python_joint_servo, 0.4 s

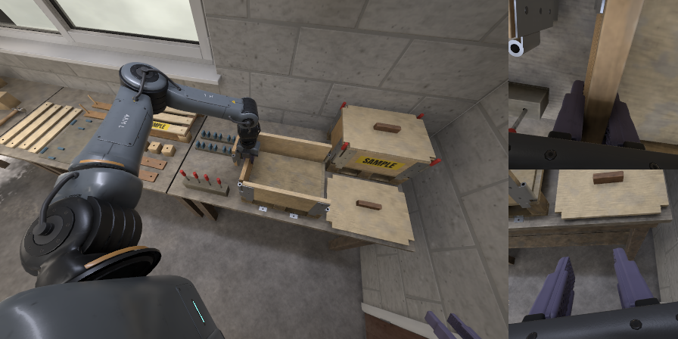R joints 55 87 -68 116 -36 7 -107, 488 -341 317, 50 50 -71, 71 -71 0, 44. L joints 97 58 -123 93 -63 2 -19, 472 409 187, 0 0 -100, 59 -80 0, 22. Torso joints 553. Base. Head 50 60. Camera 203 51 869, 32 38 -87, 77 -64 0
right.servo_j([0.954, 1.525, -1.180, 2.029, -0.632, 0.116, -1.872])
right.gripper.move(0.044)
left.servo_j([1.685, 1.013, -2.140, 1.622, -1.096, 0.036, -0.334])
left.gripper.move(0.022)
torso.move(0.553)
base.move(0.000, 0.000, 0.000)
head.move(0.871, 1.048)

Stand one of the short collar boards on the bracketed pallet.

left.servo_j([1.685, 1.013, -2.141, 1.621, -1.095, 0.036, -0.335])
left.gripper.move(0.047)
head.move(0.870, 1.048)
